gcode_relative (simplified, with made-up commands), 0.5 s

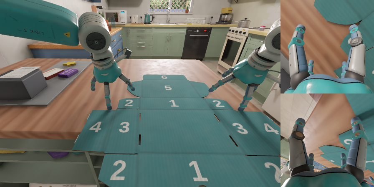R 569 -329 880, 41 0 -91, 1 100 0, 126, tips 0 -73 123, 76 0 121, 0 72 123, -72 0 123. L 578 101 881, 41 -2 -91, -2 -100 1, 126, tips 0 73 123, 73 0 123, 0 -73 123, -79 0 120. Base. Head 0 31. Camera 166 0 1111, 85 0 -52, 0 -100 0

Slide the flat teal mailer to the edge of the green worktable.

T1 G91 G1 X-29.9 Y40.7 Z27.9 A6.6 B1.8 C-13.0 S102.6
T1 M100 (thumb) 0.0 15.2 0.3
T1 M100 (index) -25.2 0.0 4.7
T1 M100 (middle) 0.0 -15.4 0.5
T1 M100 (ring) 15.4 0.0 0.5
T2 G91 G1 X1.4 Y-0.2 Z20.1 A-4.3 B1.5 C1.0 S102.5
T2 M100 (thumb) 0.0 -14.4 0.4
T2 M100 (index) -16.6 0.0 0.6
T2 M100 (middle) 0.0 16.6 0.6
T2 M100 (ring) 26.4 0.0 5.2
